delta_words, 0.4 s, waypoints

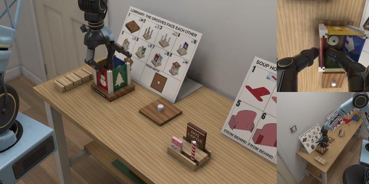R -153 736 1262, 5 100 5, 74 -7 66, 16, tips 0 -21 176, 30 119 162, 0 19 179, -30 119 162. Camera 875, 0 57 82, 100 1 0

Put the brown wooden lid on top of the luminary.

R right 116 up 81 away 19 tipaway 4 cw 18 tipleft 1 open 20t500490500i500505495m500510500r500506494
